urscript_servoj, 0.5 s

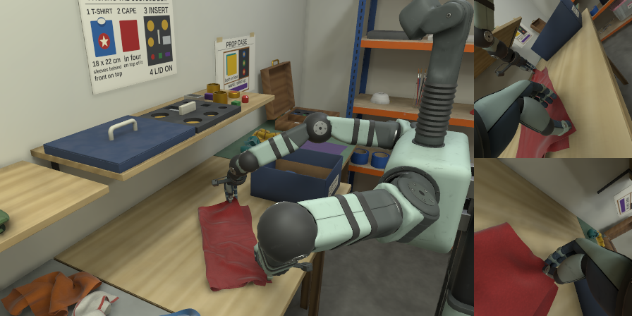R joints 103 -21 22 48 58 -22 31, 639 -83 46, 1 -1 -100, 69 -73 1, 0, tips 13 34 103, 18 46 105, 4 45 105, -11 41 102. L joints 121 60 13 132 -12 10 -105, 380 160 21, 15 -21 -97, -57 78 -26, 48, tips 12 -9 104, 17 -70 105, 3 -70 106, -11 -70 102. Torso joints 689. Base. Camera 56 915 693, 45 -81 -39, -88 -48 0
servoj([1.8062, -0.3630, 0.3792, 0.8338, 1.0046, -0.3898, 0.5327]) # right
rq_move(255) # right
set_thumb([0.013, 0.034, 0.103]) # right
set_index([0.018, 0.046, 0.105]) # right
set_middle([0.004, 0.045, 0.105]) # right
set_ring([-0.011, 0.041, 0.102]) # right
servoj([2.1075, 1.0550, 0.2344, 2.3101, -0.2026, 0.1809, -1.8251]) # left
rq_move(102) # left
set_thumb([0.012, -0.009, 0.104]) # left
set_index([0.017, -0.070, 0.105]) # left
set_middle([0.003, -0.070, 0.106]) # left
set_ring([-0.011, -0.070, 0.102]) # left
set_torso([0.689])
set_base([0.000, 0.000, 0.0000])

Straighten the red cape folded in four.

servoj([1.9308, -0.2880, 0.4701, 1.0488, 1.0371, -0.3192, 0.5907]) # right
set_thumb([0.014, 0.045, 0.099]) # right
set_index([0.017, 0.038, 0.102]) # right
set_middle([0.004, 0.041, 0.103]) # right
servoj([2.0940, 1.0568, 0.2363, 2.3030, -0.2119, 0.1774, -1.8337]) # left
rq_move(98) # left
set_thumb([0.012, -0.008, 0.105]) # left
set_base([0.000, 0.000, -0.0004])
